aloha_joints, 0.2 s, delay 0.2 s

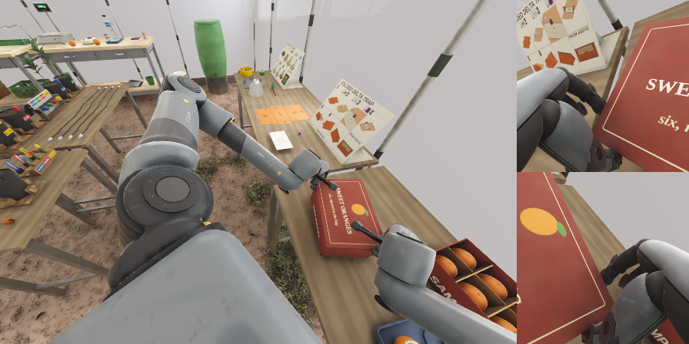R joints 69 52 -96 128 22 -84 113, 494 -51 122, 10 -2 -99, 98 -14 10, 28, tips 16 14 123, 26 72 125, 6 44 66, -13 41 59. L joints 68 80 -99 126 19 -54 104, 550 217 123, 10 -2 -99, -98 -15 -10, 22, tips 16 -19 123, 26 -70 125, 6 -45 65, -13 -42 58. Torso joints 740. Base. Head 48 48. Camera 102 59 643, 45 50 -74, 74 -67 0
[1.184, 1.397, -1.734, 2.196, 0.339, -0.948, 1.818, 0.23, 0.016, -0.019, 0.123, 0.026, -0.070, 0.125, 0.006, -0.045, 0.065, -0.013, -0.042, 0.058, 1.211, 0.913, -1.683, 2.232, 0.388, -1.462, 1.978, 0.29, 0.016, 0.014, 0.123, 0.026, 0.072, 0.125, 0.006, 0.044, 0.066, -0.013, 0.041, 0.059, 0.740, 0.000, 0.000, 0.000, 0.839, 0.835]

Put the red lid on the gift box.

[1.153, 1.363, -1.731, 2.149, 0.301, -0.930, 1.843, 0.08, 0.019, -0.024, 0.123, 0.025, -0.065, 0.124, 0.006, -0.045, 0.065, -0.013, -0.042, 0.058, 1.195, 0.886, -1.694, 2.181, 0.361, -1.440, 1.976, 0.13, 0.018, 0.019, 0.123, 0.026, 0.067, 0.124, 0.006, 0.044, 0.066, -0.013, 0.041, 0.059, 0.740, 0.000, 0.000, 0.000, 0.838, 0.835]
